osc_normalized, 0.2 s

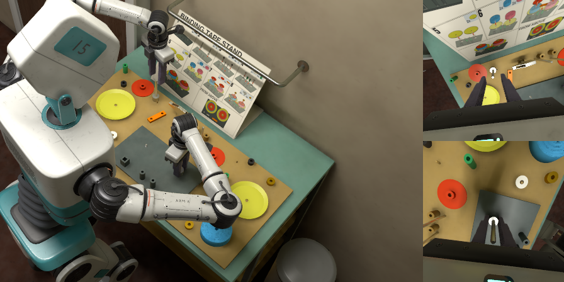R 390 -130 45, 1 0 -100, -96 -27 0, 27. L 524 186 143, 0 0 -100, 0 -100 0, 43. Base. Camera -263 -817 1574, 44 38 -82, 76 -64 11

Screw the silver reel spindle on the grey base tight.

[0.002, 0.003, -0.001, -0.009, 0.001, -0.366, 0.67, 0.000, 0.000, 0.000, 0.000, 0.000, 0.000, 0.32, 0.000, 0.000, 0.000]
